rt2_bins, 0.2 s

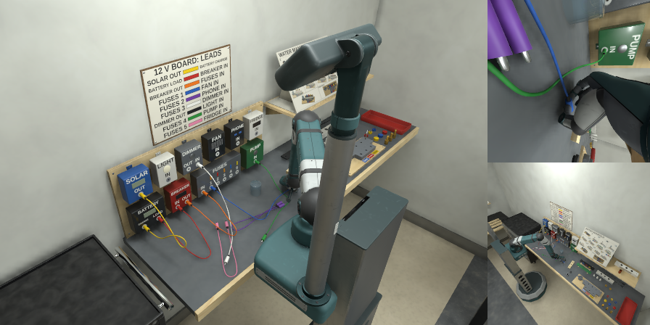R 455 -451 841, -10 -62 -78, 99 -10 -4, 1, tips 19 35 105, 19 60 107, 6 44 71. Base. Camera -320 700 1951, 57 -59 -57, -72 -69 0

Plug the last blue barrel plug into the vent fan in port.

0 128 128 134 128 128 128 255 128 129 128 128 127 128 128 128 126 128 128 128
